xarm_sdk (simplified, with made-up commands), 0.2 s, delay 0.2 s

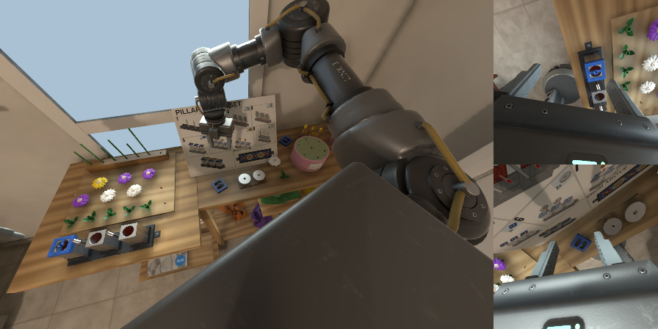R 538 -203 168, 0 0 -100, -68 -73 0, 60. L 483 437 203, 0 0 -100, 68 -74 0, 110. Base. Head -34 54. Camera 112 -42 649, 49 -33 -81, -56 -83 0
right.set_servo_cartesian([538.3, -202.9, 168.1, -179.9, 0.2, -42.8])
right.set_gripper_position(467)
left.set_servo_cartesian([483.1, 437.0, 202.8, -179.9, -0.2, 42.5])
left.set_gripper_position(850)
base.move(0.0, 0.0, 0.0)
head.move(-33.7, 53.8)

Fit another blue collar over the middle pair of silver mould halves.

right.set_servo_cartesian([538.2, -201.4, 168.9, -180.0, 0.1, -42.8])
left.set_servo_cartesian([481.2, 438.7, 202.6, -180.0, -0.3, 42.5])
base.move(-0.1, 0.0, -5.1)
